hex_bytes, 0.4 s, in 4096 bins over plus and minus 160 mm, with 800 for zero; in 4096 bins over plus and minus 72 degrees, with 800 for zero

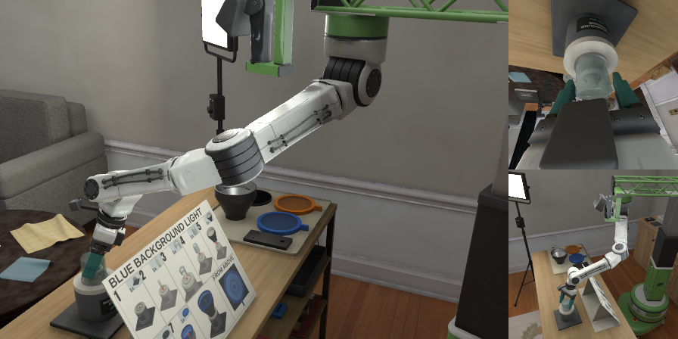R -394 655 1036, -42 91 -7, 16 0 -99, 70. Base. Camera 1608, 0 36 93, 100 -1 0

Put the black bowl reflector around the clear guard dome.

7A07F77158008008003C5800800800
